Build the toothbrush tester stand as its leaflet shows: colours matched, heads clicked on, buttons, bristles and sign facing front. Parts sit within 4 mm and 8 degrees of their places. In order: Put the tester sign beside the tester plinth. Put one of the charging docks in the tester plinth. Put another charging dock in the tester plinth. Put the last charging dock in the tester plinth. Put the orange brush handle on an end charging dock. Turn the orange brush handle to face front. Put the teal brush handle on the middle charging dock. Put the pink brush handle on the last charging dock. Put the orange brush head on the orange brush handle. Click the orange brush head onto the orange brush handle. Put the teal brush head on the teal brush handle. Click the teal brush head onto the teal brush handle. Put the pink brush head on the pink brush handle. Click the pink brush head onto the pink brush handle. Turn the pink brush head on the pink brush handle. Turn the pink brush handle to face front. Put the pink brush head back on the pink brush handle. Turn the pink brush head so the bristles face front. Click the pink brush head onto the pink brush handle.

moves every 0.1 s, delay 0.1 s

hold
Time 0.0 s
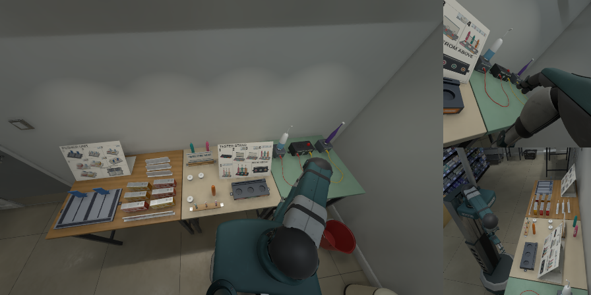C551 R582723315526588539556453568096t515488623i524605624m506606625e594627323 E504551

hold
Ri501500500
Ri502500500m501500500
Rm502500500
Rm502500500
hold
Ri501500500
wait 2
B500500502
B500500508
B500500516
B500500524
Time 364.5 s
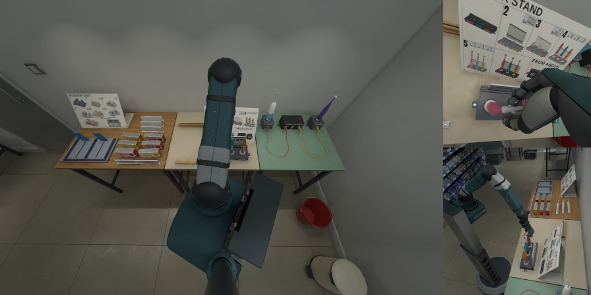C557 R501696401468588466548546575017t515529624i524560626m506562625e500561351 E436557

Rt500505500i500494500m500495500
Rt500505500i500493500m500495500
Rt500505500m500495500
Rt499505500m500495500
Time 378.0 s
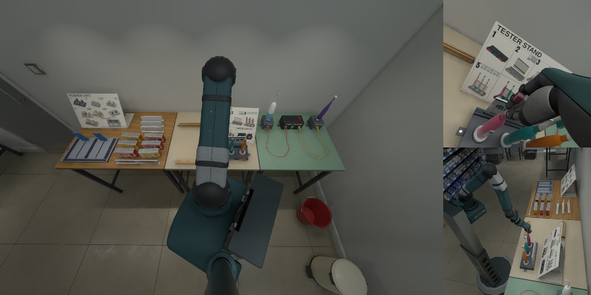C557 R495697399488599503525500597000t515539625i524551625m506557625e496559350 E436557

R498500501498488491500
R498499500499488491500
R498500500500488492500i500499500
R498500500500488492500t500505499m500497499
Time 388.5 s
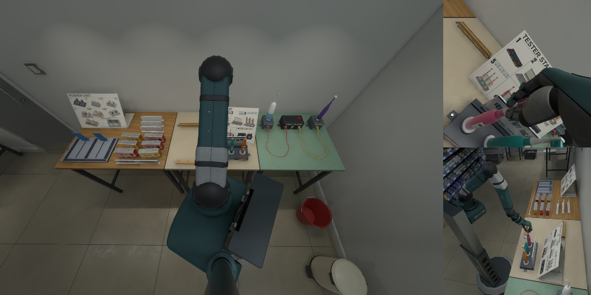C557 R494698399510599501493499600000t516539624i524555625m506554625e494559350 E436557

R498501499502487491500t500504499
R498501499502487491500i500497499m500498500
R498501499502488491500
R499501499503488491500t500504499m500498499
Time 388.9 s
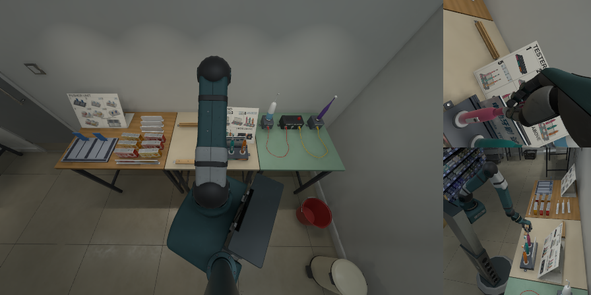C557 R494698398523597507473499596000t516540624i524555625m506554625e493559351 E436557

R499501499503489491500
R499501499502491493500
R499501499502494495500
Ri499498499
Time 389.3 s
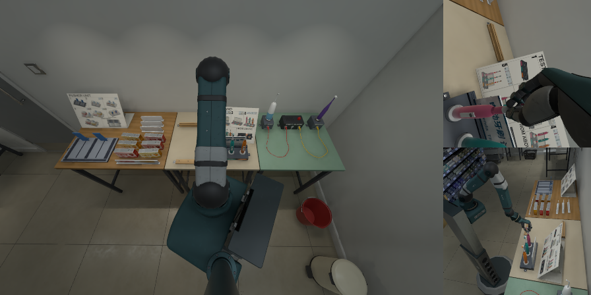C557 R494698398533593515459500591000t516540624i524554625m506554625e492560351 E436557

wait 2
R500500500t500503499
R500499500i500499500m500499500
Rt499498500i500503501m500504500
Rt499489500i500511500m500512500
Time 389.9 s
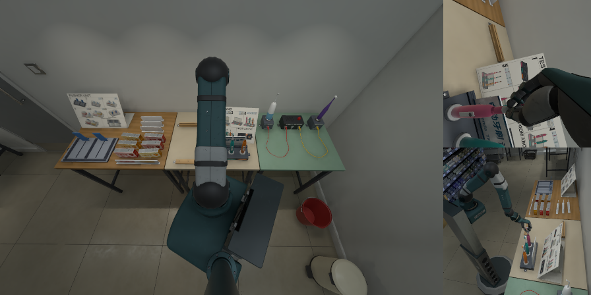C557 R494698398534593516458500591000t516540624i524554625m506554625e491560351 E436557

Rt499483500i501514500m500515499
Rt500484500i500515500m500515500
Rm500509500
hold
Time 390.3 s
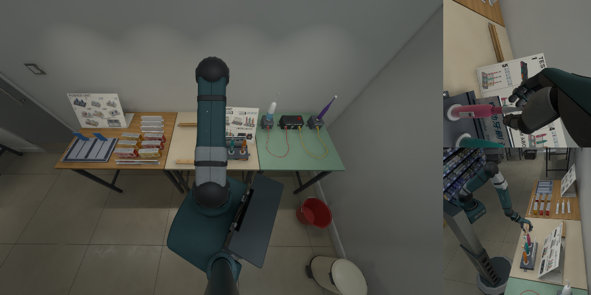C557 R494698398534593516458500591027t515526624i525568625m506568625e491560351 E436557

hold
hold
hold
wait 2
R500488500
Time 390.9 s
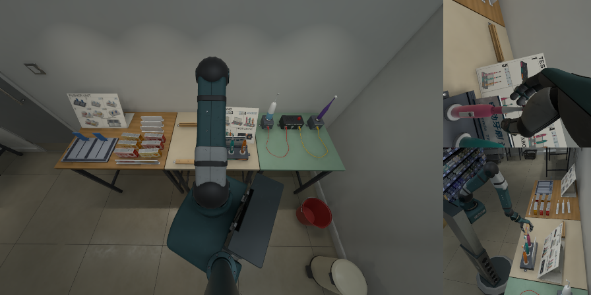C557 R494698398534593516458500591036t515521624i524572626m506573625e491560351 E436557

R500476500
R500468499
R499465500
R495466503499500501500
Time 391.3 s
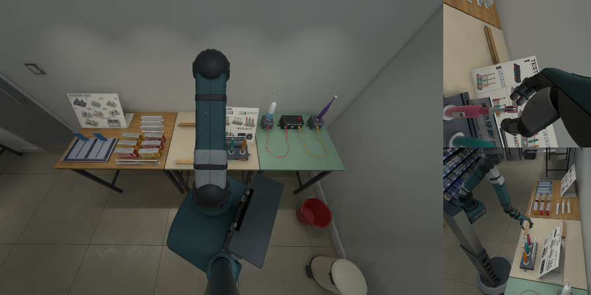C557 R494687398534593516458499591036t515521624i524572626m506573625e491553345 E436557

R488469508498501503500
R476476514497502507500
R465485519496504509500
R457493523495505511500
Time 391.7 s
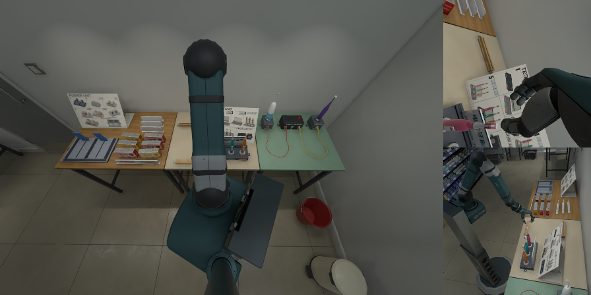C557 R486675403527595513460499592036t515521624i524572626m506573625e489544335 E436557

R454498525495506512500
R453500524496506512500
R452500524497507512500
R452500524497507512500
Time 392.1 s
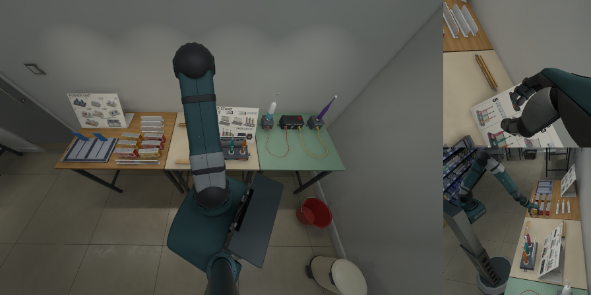C557 R466674413511599504469500595036t515521624i524572626m506573625e482546337 E436557

R451501524497508511500
R452501523498508512500
R453500523498508511500
R456500521499508511500
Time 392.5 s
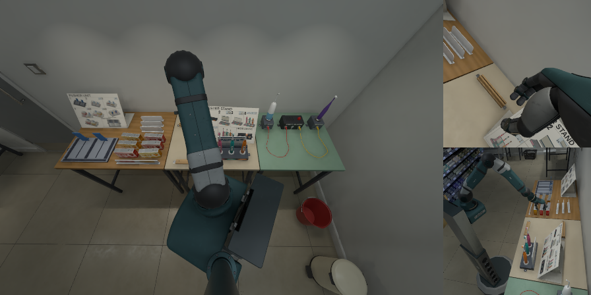C557 R445674423494600499480500598036t515521624i524572626m506573625e474552342 E436557

R461500518499507510500
R470500515500506508500
R479500510500504506500
R489500505
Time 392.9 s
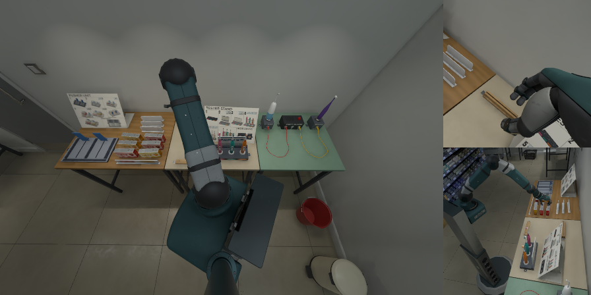C557 R430674431481598498490500600036t515521624i524573626m506573625e467559346 E436557

hold
hold
R500500499
hold
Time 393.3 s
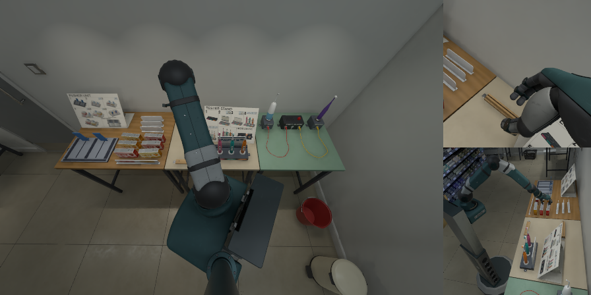C557 R428674432479598498491500600036t515521624i524572626m506573625e466560347 E436557

B494500500
B484500500
B472500500
B461500500
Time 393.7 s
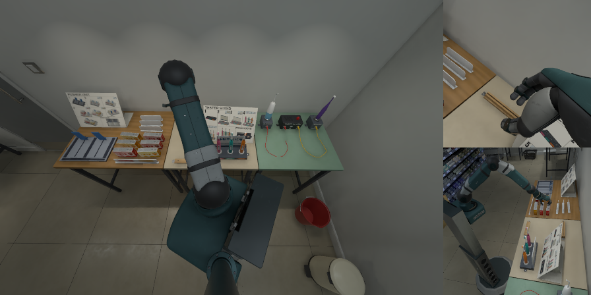C557 R428675432480598498491500600036t515521624i524573626m506573625e466560347 E436557

B452500500
B445500501
B440500501
B437500500
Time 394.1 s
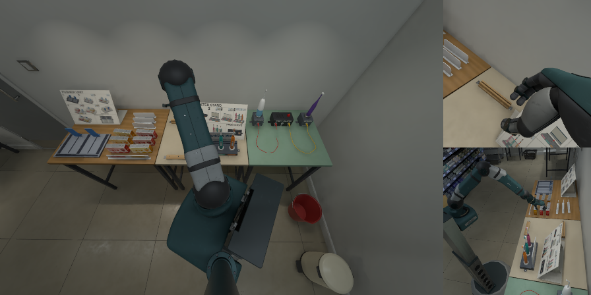C557 R428674432480598498491500600036t515521624i524572626m506573625e463560348 E436557

B436500500
B437500500
B440500501
B446500501
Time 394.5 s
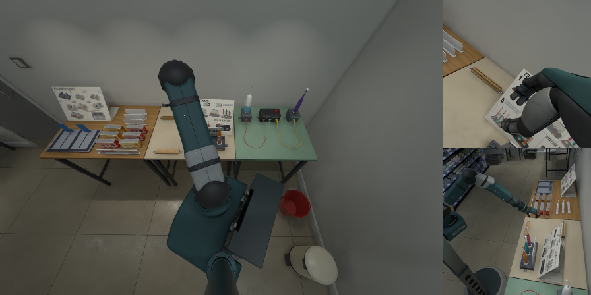C557 R427674432479598499491500600036t515521624i524572626m506573625e463560349 E436557

B454500500
B463500500
B473500500
B484500500
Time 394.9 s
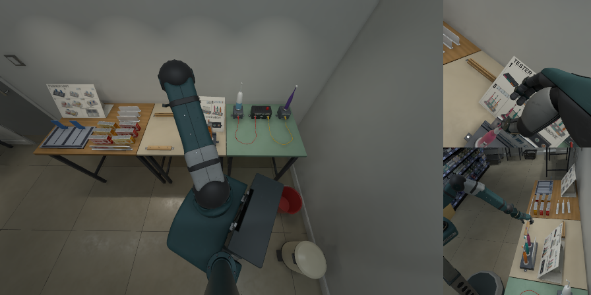C557 R427674432479598499491500600036t515521624i524572626m506573625e464560348 E436557

hold
hold
hold
hold
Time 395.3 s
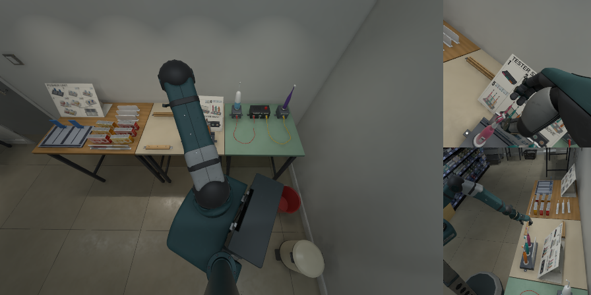C557 R428674432479598498491500600036t515521624i524572626m506573625e466560347 E436557

hold
R500507500
R498514502500501501500
R498510502
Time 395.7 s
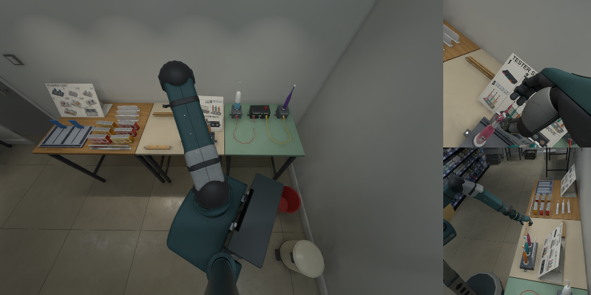C557 R427676432479598498491500600036t515521624i524572626m506573625e466561348 E436557

R500503500
hold
hold
R500508501499502501500
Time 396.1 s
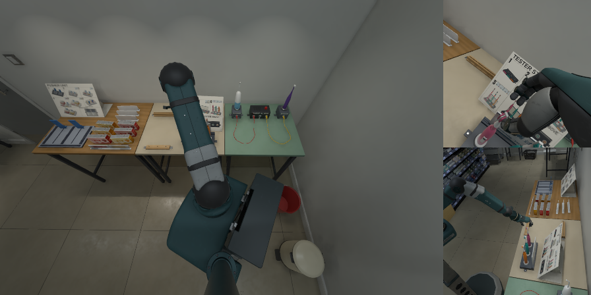C557 R427678432478598499492500600036t515521624i524572626m506573625e465563349 E436557

R500517501499504503500
R500523500
R500524500
R500525500
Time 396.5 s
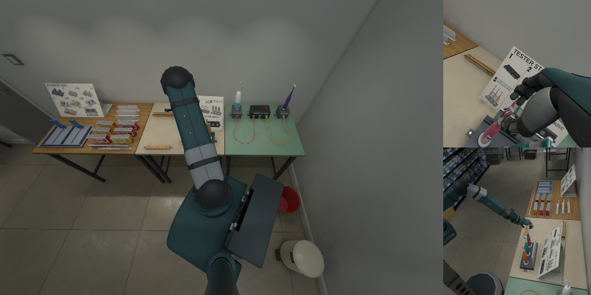C557 R427686432476597498496500600036t515521624i524572626m506573625e464567351 E436557

R500524500
R500522500
R501519501
R501516502
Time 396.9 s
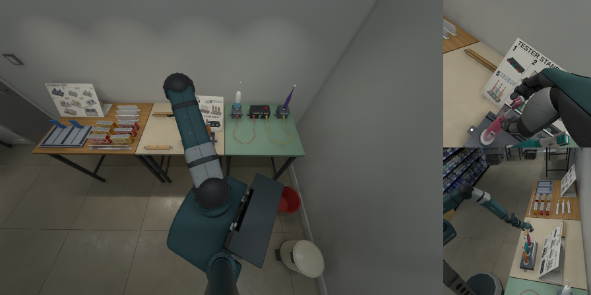C557 R427696432476597498496500600036t515521624i524572626m506573625e463574355 E436557

R501513502
R500508502
hold
hold
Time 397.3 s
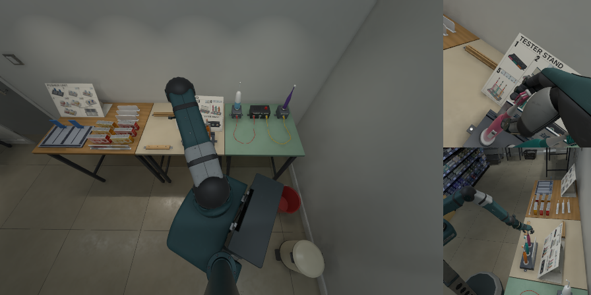C557 R427701433476597499496500600036t515521624i524572626m506573625e462579357 E436557

hold
Rt500505500i500494500m500496500
hold
Rt500505500i500494500m500496500
Rt500504500i500494500m500496500
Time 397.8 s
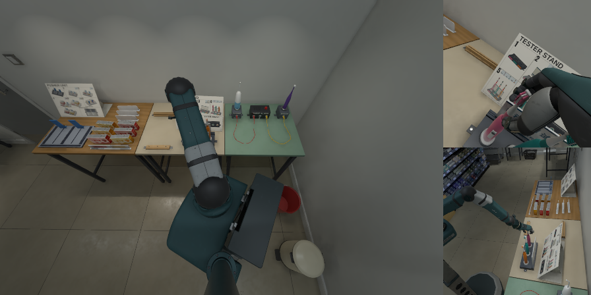C557 R427700433476597499496500600028t515525624i524568626m506569625e462579357 E436557

Rt500504500i500494500m500496500
Rt500504500i500494500m500496500
Rt500504500i500494500m500496500
Rt500504500i500494500m500496500
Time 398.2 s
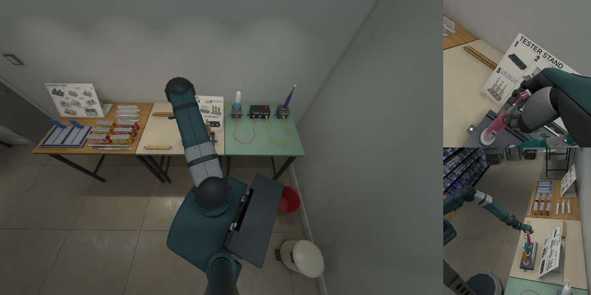C557 R427700433476597499496500600018t516530624i524561626m506565625e462579357 E436557

Rt500504500i500494499m500496500
Rt500504500i500493499m500496500
Rt499504500i500494500m500496500
Rt499504500m500496500
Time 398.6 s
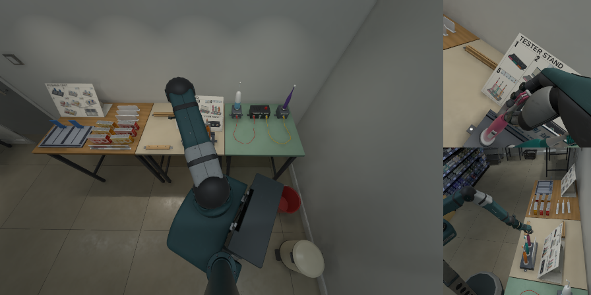C557 R427700433476597499496500600008t516534624i524554625m506560625e462579357 E436557

Rt500505500i499500500m500495500
Rt501500500m500495500
Rt501503499i499496499m500499499
Rt500506498i499494499
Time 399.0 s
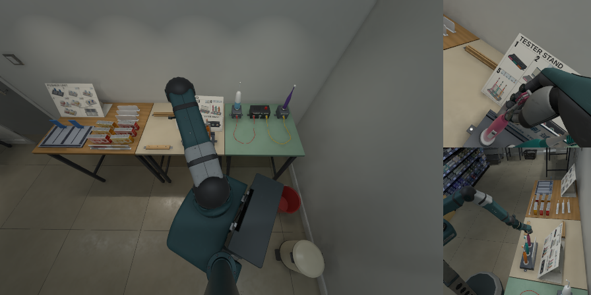C557 R427700433476597499496500600005t515535625i524553626m506556626e462579357 E436557

Rt500505498i499495499m500501499
Rt500505499i499496499m500499500
Rm500497499
Ri500498499
